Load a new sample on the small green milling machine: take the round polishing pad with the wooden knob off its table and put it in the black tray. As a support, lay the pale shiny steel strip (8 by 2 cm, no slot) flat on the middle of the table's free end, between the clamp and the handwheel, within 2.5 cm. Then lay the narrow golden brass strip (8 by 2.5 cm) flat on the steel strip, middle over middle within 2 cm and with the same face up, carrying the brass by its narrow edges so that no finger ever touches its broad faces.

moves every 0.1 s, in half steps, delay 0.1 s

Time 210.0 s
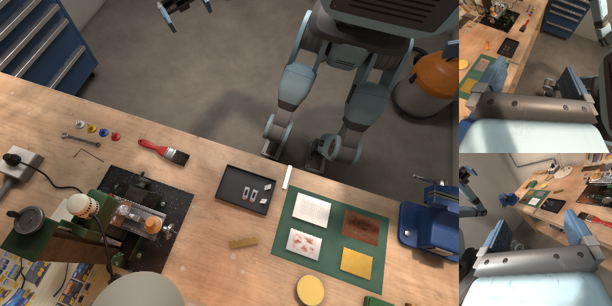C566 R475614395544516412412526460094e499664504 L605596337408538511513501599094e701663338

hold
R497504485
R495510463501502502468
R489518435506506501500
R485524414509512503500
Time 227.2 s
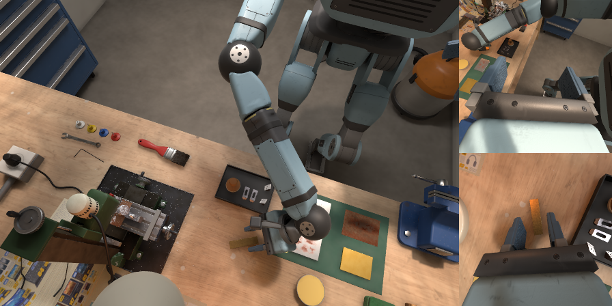C566 R515679268432572488482500598040e506618362 L605596337408538511513501599094e701663338

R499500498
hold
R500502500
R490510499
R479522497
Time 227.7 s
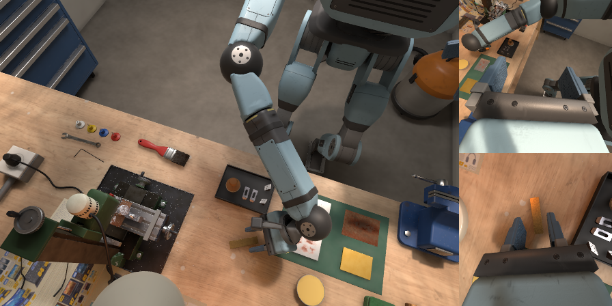C566 R514680268432572488482500598040e507619362 L605596337408538511513501599094e701663338

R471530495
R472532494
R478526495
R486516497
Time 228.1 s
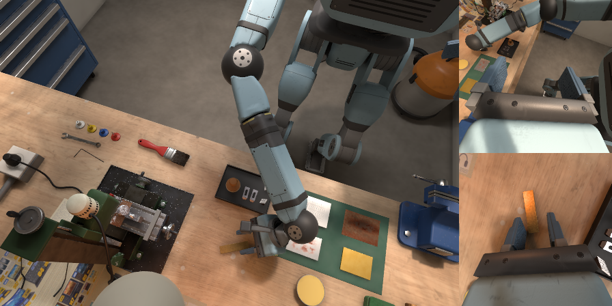C566 R509686267432572488482500598040e508621362 L605596337408538511513501599094e701663338

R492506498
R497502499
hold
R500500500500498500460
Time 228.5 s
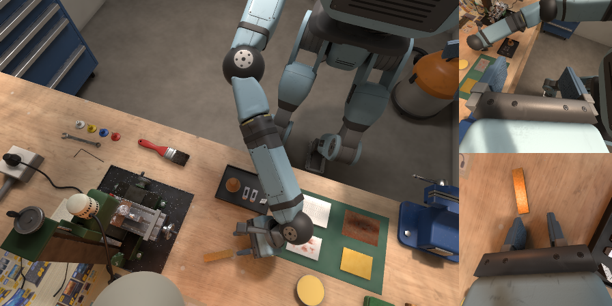C566 R507688267432572488482500598040e508622362 L605596337408538511513501599094e701663338

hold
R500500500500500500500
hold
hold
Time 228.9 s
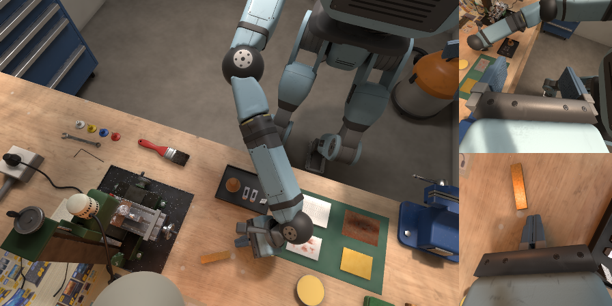C566 R507688267432572487482500598000e508622362 L605596337408538511513501599094e701663338

hold
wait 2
R492480495500500500540
R482464490
R469464482
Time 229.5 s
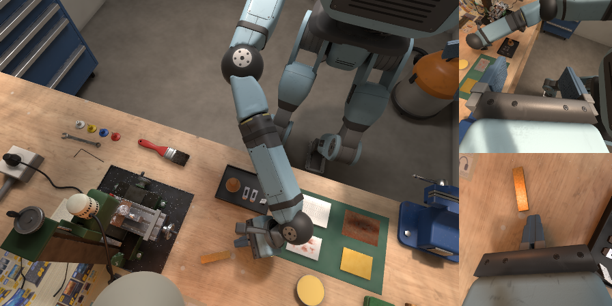C566 R506685266432572487482500598006e507621362 L605596337408538511513501599094e701663338

R460476478
R454490473500498500500
R453506471
R454520477
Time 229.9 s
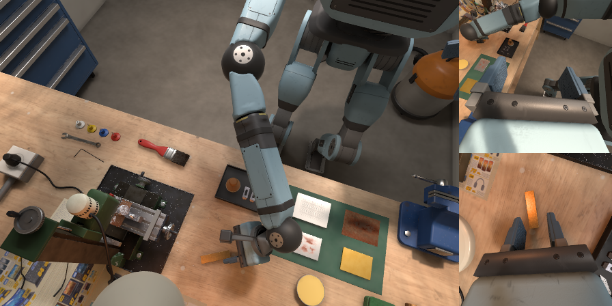C566 R497681261432572487481500598040e508618361 L605596337408538511513501599094e701663338

R457528485
R467530490
R477526494
R489514498
